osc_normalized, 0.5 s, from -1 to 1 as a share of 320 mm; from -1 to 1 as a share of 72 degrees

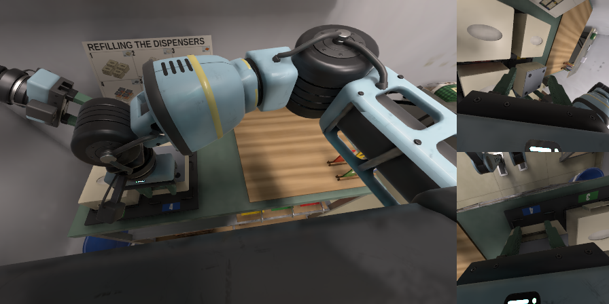R 343 136 942, -1 3 -100, -1 100 3, 47. L 507 258 1034, 0 -70 -71, 0 -71 70, 65. Base. Head -8 55. Camera 184 -9 1303, 57 -8 -82, -14 -99 0

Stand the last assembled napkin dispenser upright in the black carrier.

[0.143, -0.149, 0.248, 0.533, -0.001, -0.010, 0.46, 0.000, 0.000, 0.000, 0.000, 0.000, 0.000, -0.18, 0.000, 0.000, 0.000, 0.000, 0.000]
